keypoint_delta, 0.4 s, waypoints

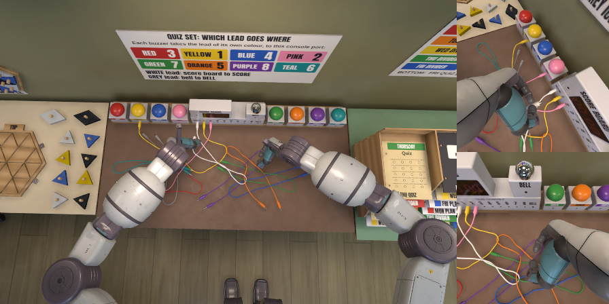R 137 1139 216, -49 78 -39, 28 57 77, 10, tips 24 37 133, 26 80 136, 9 54 92. L -133 1098 284, 61 74 30, 79 -58 -19, 0, tips 25 -43 133, 28 -68 136, 9 -56 78. Base. Camera 1236, 1 98 22, 100 -1 0

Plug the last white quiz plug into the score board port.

R500500500499498497501503504t500500500m500500500 L507496534493507503493507498t500496498i500504498m500500500 B500500500
